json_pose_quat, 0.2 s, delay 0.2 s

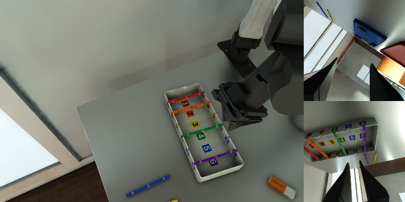R 294 -8 133, 50 -2 -86, 2 100 -1, 24. L 271 333 139, 89 -19 -40, 2 92 -40, 75. Camera 528 177 584, -15 -55 -82, -95 31 -4
{"right": {"position": [0.294, -0.008, 0.133], "rotation": [0.260, 0.009, 0.966, -0.007], "gripper": 0.024}, "left": {"position": [0.271, 0.333, 0.139], "rotation": [0.515, -0.101, 0.832, -0.179], "gripper": 0.075}}

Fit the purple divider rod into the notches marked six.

{"done": true}
